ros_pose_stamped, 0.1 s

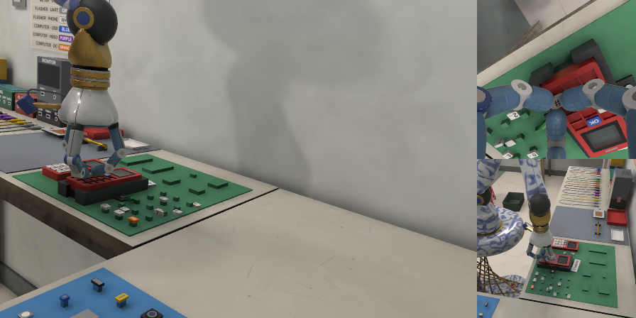R 361 -164 897, 0 0 -100, 91 42 0, 9, tips 0 -12 133, 11 7 132, -12 6 132. Base. Camera -83 -678 1122, 86 45 -24, 49 -86 13
pose: {position: {x: 0.3612, y: -0.1640, z: 0.8974}, orientation: {x: 0.540, y: 0.842, z: -0.002, w: 0.001}}
gripper: {position: 0.0094}
thumb: {thumb_x: 0.0000, thumb_y: -0.0118, thumb_z: 0.1328}
index: {index_x: 0.0112, index_y: 0.0066, index_z: 0.1324}
middle: {middle_x: -0.0116, middle_y: 0.0064, middle_z: 0.1324}
base: {forward: 0.0000, left: 0.0000, turn_left: 0.000}

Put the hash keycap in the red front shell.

pose: {position: {x: 0.3612, y: -0.1649, z: 0.8932}, orientation: {x: 0.540, y: 0.842, z: -0.004, w: -0.002}}
gripper: {position: 0.0000}
thumb: {thumb_x: 0.0000, thumb_y: -0.0029, thumb_z: 0.1262}
index: {index_x: -0.0005, index_y: -0.0005, index_z: 0.1230}
middle: {middle_x: 0.0006, middle_y: -0.0004, middle_z: 0.1229}
base: {forward: 0.0000, left: 0.0001, turn_left: 0.000}
